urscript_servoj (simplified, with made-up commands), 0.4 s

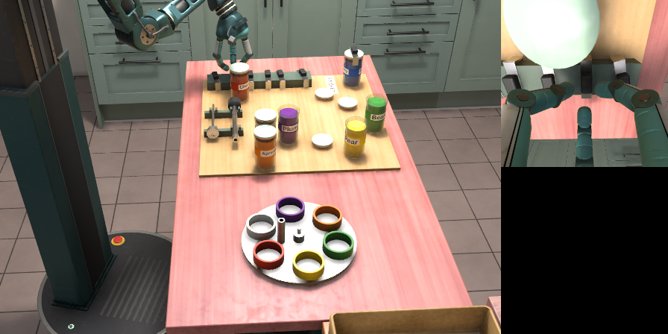R joints -60 16 91 -39 -94 -111, 341 320 80, 0 0 -100, -96 28 0, 29, tips 0 -23 153, 20 12 153, -20 11 152. Torso joints 812. Base. Camera 757 -1255 962, -18 77 -61, 98 22 -2
servoj([-1.0523, 0.2834, 1.5805, -0.6742, -1.6474, -1.9341])
rq_move(205)
set_thumb([0.000, -0.023, 0.153])
set_index([0.020, 0.012, 0.153])
set_middle([-0.020, 0.011, 0.152])
set_torso([0.812])
set_base([0.000, 0.000, 0.0000])

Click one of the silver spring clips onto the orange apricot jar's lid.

servoj([-0.9748, 0.3897, 1.4729, -0.6528, -1.5837, -2.0156])
set_index([0.020, 0.011, 0.153])
set_middle([-0.019, 0.011, 0.153])
set_base([0.000, 0.000, -0.0002])
